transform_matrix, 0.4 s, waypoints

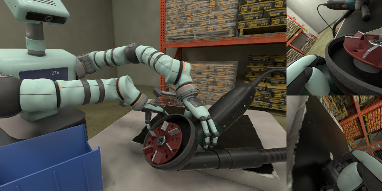R 632 138 798, 30 -7 -95, 55 82 11, 46, tips 13 10 104, 18 69 105, 3 68 105. L 775 85 839, 6 -7 -100, -87 48 -9, 56, tips 0 -6 103, 21 -73 106, 5 -75 106. Camera 857 -287 1066, -54 79 -27, 83 56 -3
right matrix: -0.774 0.555 0.305 0.632 0.562 0.824 -0.073 0.138 -0.292 0.114 -0.950 0.798; gripper: 0.046; thumb: 0.013 0.010 0.104; index: 0.018 0.069 0.105; middle: 0.003 0.068 0.105
left matrix: -0.484 -0.873 0.065 0.775 -0.875 0.480 -0.066 0.085 0.026 -0.089 -0.996 0.839; gripper: 0.056; thumb: 0.000 -0.006 0.103; index: 0.021 -0.073 0.106; middle: 0.005 -0.075 0.106

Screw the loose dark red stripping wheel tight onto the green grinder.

right matrix: -0.774 0.555 0.306 0.631 0.562 0.824 -0.074 0.137 -0.293 0.115 -0.949 0.799; gripper: 0.044; thumb: 0.013 0.012 0.104; index: 0.018 0.066 0.105; middle: 0.003 0.066 0.105
left matrix: -0.482 -0.874 0.067 0.775 -0.876 0.478 -0.068 0.086 0.027 -0.091 -0.995 0.843; gripper: 0.041; thumb: 0.012 -0.053 0.089; index: 0.017 -0.045 0.100; middle: 0.004 -0.058 0.103
